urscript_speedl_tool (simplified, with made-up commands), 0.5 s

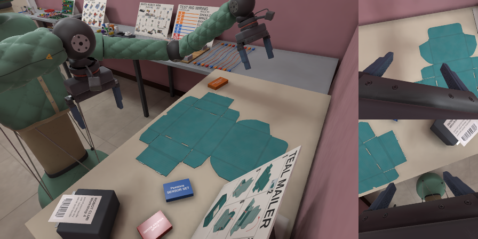R -243 346 479, 0 100 0, -70 0 -71, 110. L 282 336 758, 33 86 -39, -85 8 -52, 110. Base. Camera 586, -4 62 78, 100 6 0

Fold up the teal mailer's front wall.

right: speedl(in_tool([0.000, 0.000, 0.000, 0.00, 0.00, 0.00]), a=5)
right: rq_move(0)
left: speedl(in_tool([0.082, 0.059, 0.127, -0.04, -0.15, -0.26]), a=5)
left: rq_move(0)
set_base([0.000, 0.000, 0.000])
